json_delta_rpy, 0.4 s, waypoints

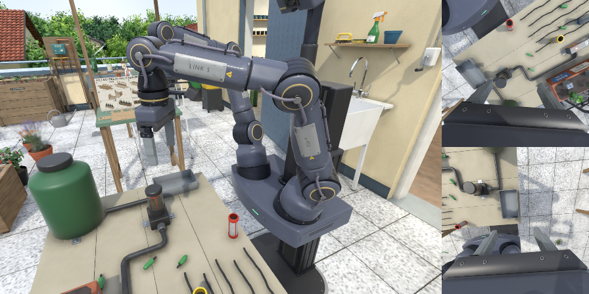R 395 -217 1175, 0 0 -100, 0 -100 0, 78. L 488 73 1132, 0 0 -100, 58 81 0, 96. Base. Camera 563 584 1386, -38 -81 -45, -90 43 -1

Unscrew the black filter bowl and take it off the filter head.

{"right": {"position": {"x": -3.3, "y": -22.8, "z": -80.7}, "rotation": {"roll": 0.0, "pitch": -0.1, "yaw": -0.1}, "grip": 0.49}, "left": {"position": {"x": 8.9, "y": -27.4, "z": -37.3}, "rotation": {"roll": -0.4, "pitch": 0.0, "yaw": -48.3}, "grip": 0.77}, "base": {"forward": -0.2, "left": 0.1, "turn_left": 0.0}}
